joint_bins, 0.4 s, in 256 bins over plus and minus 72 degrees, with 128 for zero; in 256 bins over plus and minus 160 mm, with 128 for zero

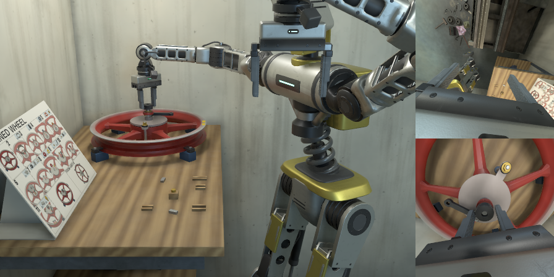R joints 50 90 -46 65 -92 94 -132, 324 -659 169, 0 0 -100, 95 30 0, 46. L joints 161 60 -126 95 -55 115 -85, 340 350 433, 0 0 -100, 89 -46 0, 110. Torso joints 465. Base. Camera 799 1035 616, -38 -87 -32, -92 40 -1

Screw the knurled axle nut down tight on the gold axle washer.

128 128 128 128 128 128 105 13 128 128 128 128 128 128 128 255 128 128 128 128
